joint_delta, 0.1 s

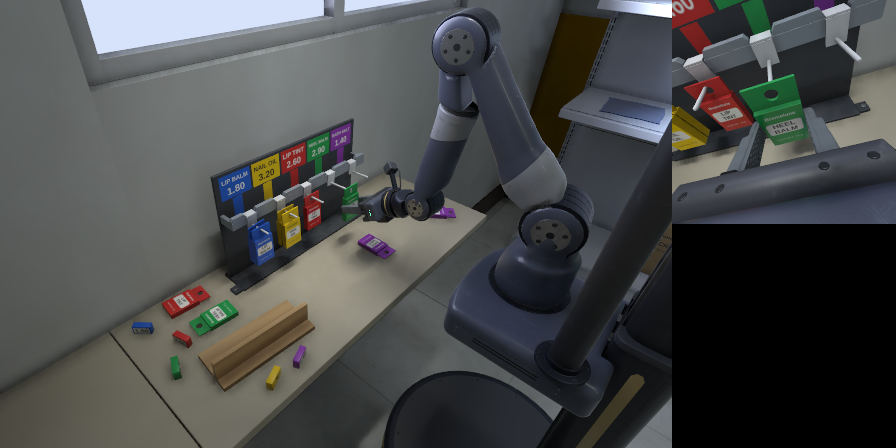R joints -11 44 127 11 -55 -2, 511 49 140, 89 1 -45, 1 -100 0, 49. Torso joints 541. Base. Camera -53 747 737, 54 -60 -59, -73 -68 2

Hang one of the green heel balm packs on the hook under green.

R502503490499507499496 B500500500
